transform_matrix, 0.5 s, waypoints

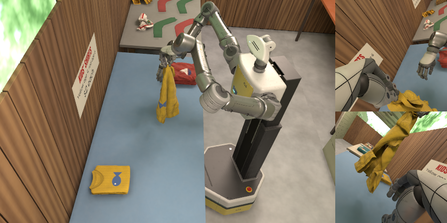R 494 -360 221, 26 34 -90, 54 73 43, 39, tips 14 23 134, 25 78 135, 6 79 135, -12 79 132. L 523 -157 525, 0 1 -100, -58 82 0, 0, tips 17 -44 135, 25 -50 134, 8 -55 136, -11 -51 131. Base. Camera 877 1109 1590, -19 -64 -74, -97 23 4
right matrix: -0.802 0.540 0.257 0.494 0.598 0.726 0.340 -0.360 -0.003 0.426 -0.905 0.221; gripper: 0.039; thumb: 0.014 0.023 0.134; index: 0.025 0.078 0.135; middle: 0.006 0.079 0.135; ring: -0.012 0.079 0.132
left matrix: -0.815 -0.579 0.001 0.523 -0.579 0.815 0.006 -0.157 -0.004 0.004 -1.000 0.525; gripper: 0.000; thumb: 0.017 -0.044 0.135; index: 0.025 -0.050 0.134; middle: 0.008 -0.055 0.136; ring: -0.011 -0.051 0.131
base: 0.000 0.000 0.000

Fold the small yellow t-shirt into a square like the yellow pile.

right matrix: -0.802 0.540 0.257 0.494 0.598 0.726 0.341 -0.360 -0.002 0.427 -0.904 0.221; middle: 0.006 0.078 0.135; ring: -0.011 0.079 0.131
left matrix: -0.815 -0.579 0.002 0.516 -0.579 0.815 0.002 -0.181 -0.003 0.001 -1.000 0.453; thumb: 0.024 -0.090 0.106; index: 0.017 -0.027 0.120; middle: 0.005 -0.039 0.127
